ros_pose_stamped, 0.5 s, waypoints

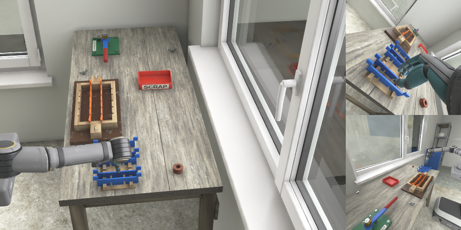R 521 -16 90, 0 8 -100, 1 100 8, 18, tips 12 24 104, 21 54 106, 5 55 105. Base. Camera 536 -1157 1151, 12 79 -60, 99 -14 1
pose: {position: {x: 0.5214, y: -0.0164, z: 0.0901}, orientation: {x: 0.006, y: 0.999, z: 0.042, w: 0.001}}
gripper: {position: 0.0179}
thumb: {thumb_x: 0.0124, thumb_y: 0.0239, thumb_z: 0.1041}
index: {index_x: 0.0205, index_y: 0.0540, index_z: 0.1055}
middle: {middle_x: 0.0053, middle_y: 0.0547, middle_z: 0.1052}
base: {forward: 0.0000, left: 0.0000, turn_left: 0.000}

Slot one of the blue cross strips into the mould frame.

pose: {position: {x: 0.5187, y: -0.0201, z: 0.0338}, orientation: {x: 0.006, y: 0.999, z: 0.042, w: 0.001}}
thumb: {thumb_x: 0.0125, thumb_y: 0.0242, thumb_z: 0.1041}
index: {index_x: 0.0205, index_y: 0.0541, index_z: 0.1055}
middle: {middle_x: 0.0053, middle_y: 0.0543, middle_z: 0.1051}
base: {forward: 0.0001, left: 0.0000, turn_left: 0.000}
